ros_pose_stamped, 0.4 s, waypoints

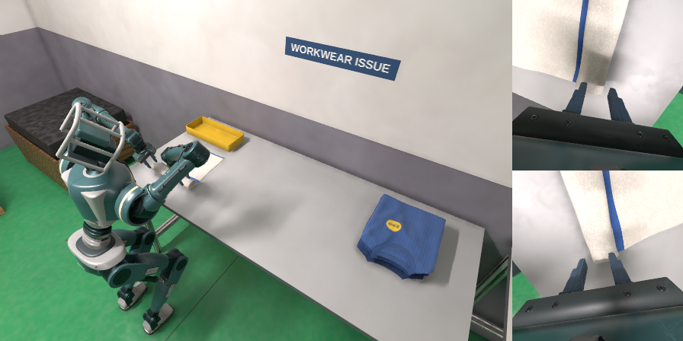R 373 -102 864, 26 -2 -96, 96 -1 26, 40. L 366 150 863, 28 0 -96, -96 0 -28, 39. Base. Camera -340 -1067 1923, 62 43 -66, 58 -82 0
right_pose: {position: {x: 0.3726, y: -0.1018, z: 0.8635}, orientation: {x: 0.707, y: 0.695, z: 0.089, w: 0.099}}
right_gripper: {position: 0.0403}
left_pose: {position: {x: 0.3655, y: 0.1503, z: 0.8627}, orientation: {x: -0.701, y: 0.699, z: -0.102, w: 0.100}}
left_gripper: {position: 0.0389}
base: {forward: 0.0000, left: 0.0000, turn_left: 0.000}

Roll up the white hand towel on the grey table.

right_pose: {position: {x: 0.3787, y: -0.1024, z: 0.8258}, orientation: {x: 0.707, y: 0.695, z: 0.087, w: 0.096}}
right_gripper: {position: 0.0350}
left_pose: {position: {x: 0.3694, y: 0.1507, z: 0.8251}, orientation: {x: -0.701, y: 0.699, z: -0.099, w: 0.098}}
left_gripper: {position: 0.0357}
base: {forward: 0.0000, left: 0.0001, turn_left: 0.000}
